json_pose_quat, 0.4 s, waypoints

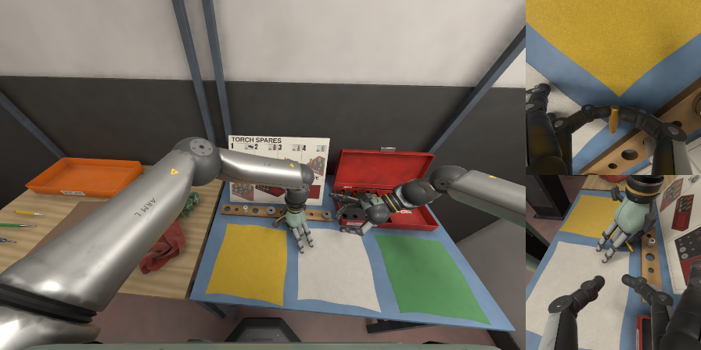R 448 -277 118, -4 74 -67, 99 10 5, 24, tips 0 -22 145, 23 103 129, 0 20 147, -23 103 129. L 483 -118 2, -5 -3 -100, 86 51 -6, 8, tips 0 15 129, 23 -91 138, 0 -10 131, -23 -91 138. Base. Head 0 45. Camera 136 -3 669, 71 0 -71, 0 -100 0
{"right": {"position": [0.448, -0.277, 0.118], "rotation": [0.286, -0.605, -0.685, -0.288], "gripper": 0.024, "thumb": [0.000, -0.022, 0.145], "index": [0.023, 0.103, 0.129], "middle": [0.000, 0.020, 0.147], "ring": [-0.023, 0.103, 0.129]}, "left": {"position": [0.483, -0.118, 0.002], "rotation": [0.015, -0.493, -0.870, 0.027], "gripper": 0.008, "thumb": [0.000, 0.015, 0.129], "index": [0.023, -0.091, 0.138], "middle": [0.000, -0.010, 0.131], "ring": [-0.023, -0.091, 0.138]}, "base": [0.000, 0.000, 0.000], "head": [0.000, 0.785]}

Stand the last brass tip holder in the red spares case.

{"left": {"position": [0.484, -0.117, 0.003], "rotation": [0.014, -0.493, -0.870, 0.022], "gripper": 0.000, "thumb": [0.000, 0.011, 0.127], "index": [0.023, -0.084, 0.141], "middle": [0.000, -0.004, 0.127], "ring": [-0.023, -0.085, 0.142]}}
